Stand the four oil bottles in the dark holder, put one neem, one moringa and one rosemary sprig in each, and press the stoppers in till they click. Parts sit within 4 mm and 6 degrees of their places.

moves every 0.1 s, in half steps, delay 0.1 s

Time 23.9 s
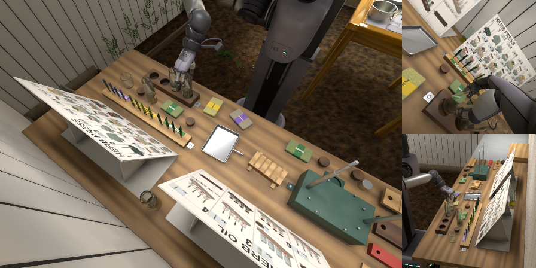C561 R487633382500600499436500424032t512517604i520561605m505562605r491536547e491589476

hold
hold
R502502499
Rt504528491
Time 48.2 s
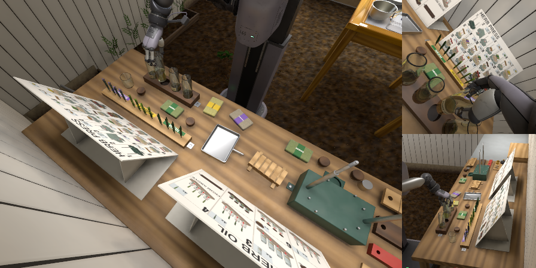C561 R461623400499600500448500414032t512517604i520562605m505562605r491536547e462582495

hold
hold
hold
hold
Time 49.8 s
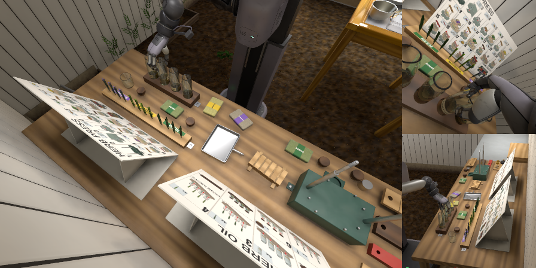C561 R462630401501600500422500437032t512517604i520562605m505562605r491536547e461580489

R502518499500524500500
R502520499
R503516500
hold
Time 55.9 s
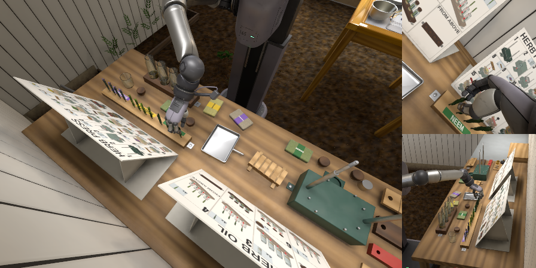C561 R483637334500600500442500419011t513527604i520551605m505551605r492534555e480578426

Ri500496500m500495500
Rt500503500i500495500m500495500
Rt500504500i500495500m500495500
Rt500499500i500495500m500495500
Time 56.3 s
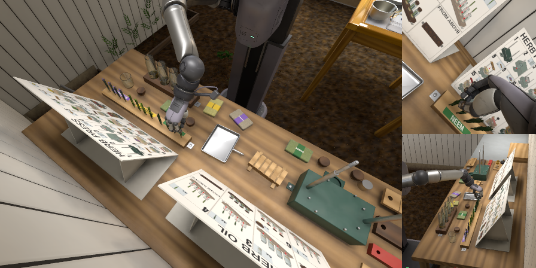C561 R483637334500600500442500419004t513530604i520546605m505546606r492534555e480578426

Rt500504499i499499499m500498499
Rt501507498i499499499m500499498r500500498
R501488502i499500499
R501466502t501508498i499497499m500497498r500500497
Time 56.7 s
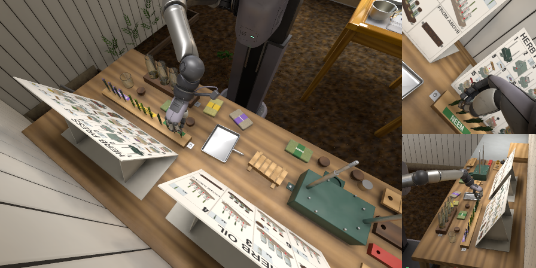C561 R483637334500600500442500419002t513531604i520546605m505546605r492534554e480578426

R503432500m500495499
R503400500r500500498
R504378505
R504366512t500506498r500501498
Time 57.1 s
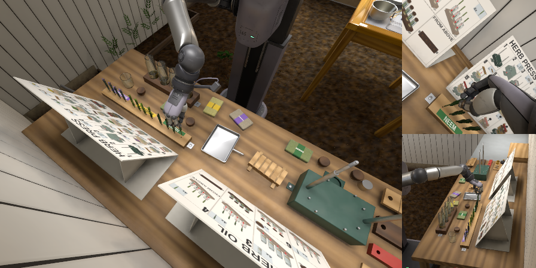C561 R483626334500600500442500419002t513531605i520545606m506545606r492534552e481575427

R505372532
R507386561
R510414591
R515444616
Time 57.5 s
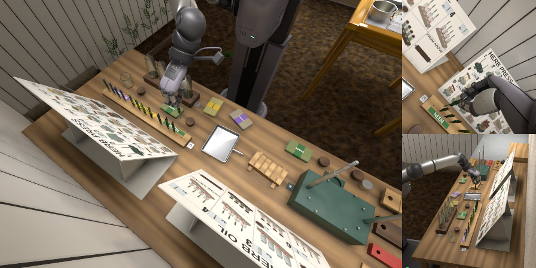C561 R483606340500600500442500419002t513531605i520545605m506545606r492535550e482567432

R516470630
R516488637
R516498637e453498615
R517504634
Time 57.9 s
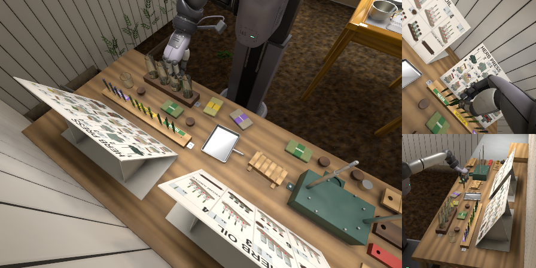C561 R485601361500600499442499419002t513531605i520545605m506545606r492535550e475560450

R516508617
R512514593
R510516561
R506514533
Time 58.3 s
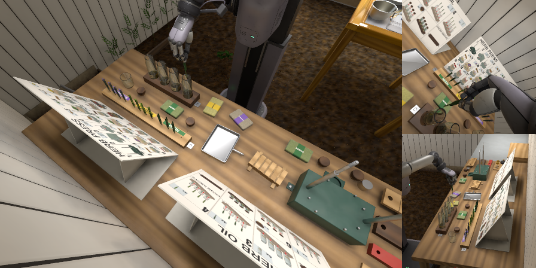C561 R487602379500600499442499419002t513531605i520545605m506545606r492535550e469562466

hold
R502502503
hold
hold
R503522500i500498500
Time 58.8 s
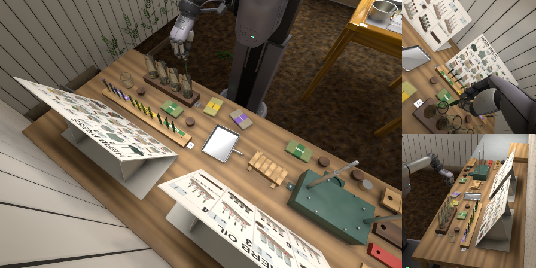C561 R487603382500600500442500419002t513531605i520545605m506545606r492535550e468563470

R501546502t500505499m499497498
R500576500i500498499
R500594500t499504499r500500501
R500594500
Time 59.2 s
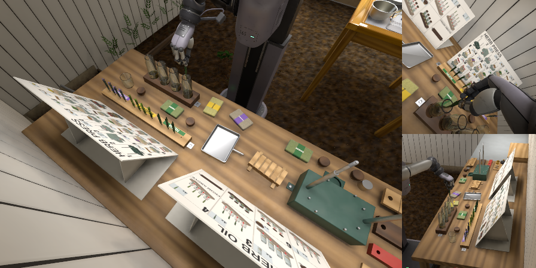C561 R487613382500600500442500419002t513531605i520545606m505544606r492535550e466565469

R503578500m500498499
R503550500r500500501
hold
Rt500504499
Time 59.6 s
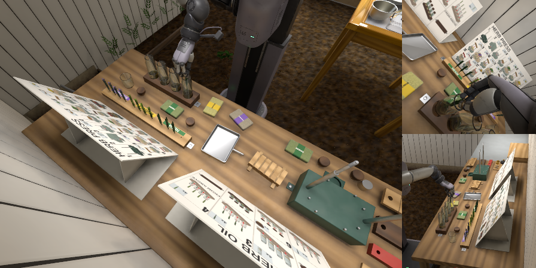C561 R487624382500600500442500419002t512531605i520545605m505545606r492535551e465568468

hold
hold
Rt500503499i500499500m500498499
Rt500501500m500499500
R502498499t500499500i500501500m500501500
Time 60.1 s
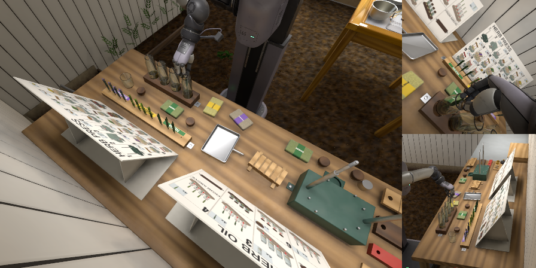C561 R487624383500600500442500419002t512530605i520545605m505545606r492535552e465568468

Rt500498500i500502500m500502500
Rt500497500i500504500m500504500
Rt500496500i500505500m500505500
Rt500494500i500508500m500509500r500499502
